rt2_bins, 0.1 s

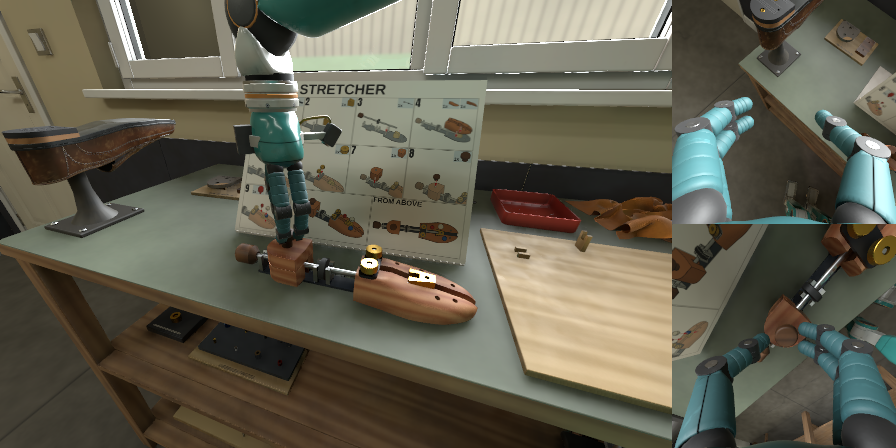R 528 21 84, -2 0 -100, -95 -31 2, 31, tips 0 -25 146, 12 24 147, -12 23 147. L 507 349 259, 60 16 -79, 26 -97 0, 69, tips 0 44 145, 12 -43 147, -12 -43 147. Base. Head -7 28. Camera 197 -11 254, 88 -11 -46, -12 -99 0

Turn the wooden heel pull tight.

0 127 128 128 129 128 166 191 128 128 128 128 128 128 128 128 128 128 128 128 128 128 128 114 128 128 128 128 128 128 128 128 128 128 128 128 128 128
